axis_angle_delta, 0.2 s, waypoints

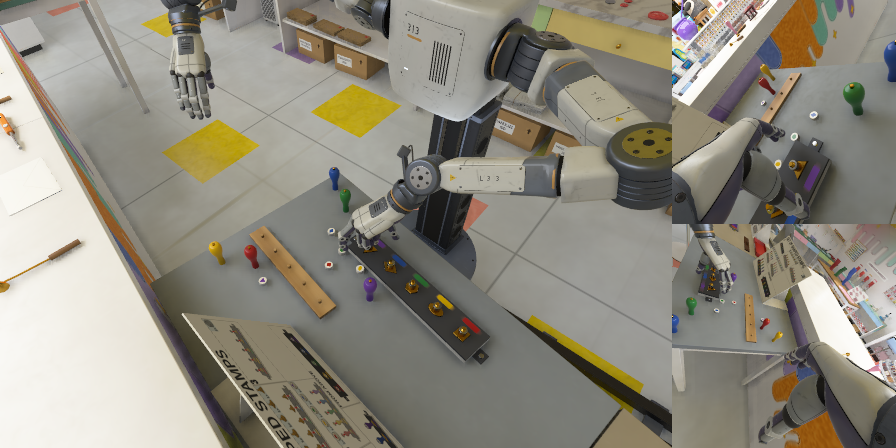R 540 -319 1113, 0 0 -100, 65 76 0, 96, tips 15 -12 123, 21 106 124, 4 106 125, -13 107 122, -28 104 102. L 475 138 916, 0 0 -100, -80 60 0, 96, tips 15 12 123, 23 -103 125, 6 -103 126, -10 -41 65, -22 -39 59. Base. Camera 885 500 1638, -42 -48 -77, -71 70 -5

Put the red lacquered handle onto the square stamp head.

right position: 0.0 0.0 0.0; ring: 0.0 0.0 0.0
left position: 0.0 0.0 1.2; rotation: 0.33 -0.60 0.73 0.6; gripper: 8.0; thumb: 0.0 -1.2 0.2; index: 0.0 1.2 0.1; middle: 0.0 0.9 0.0; ring: 0.0 0.0 0.0; little: 0.0 0.0 0.0
base: 0.0 0.0 0.0
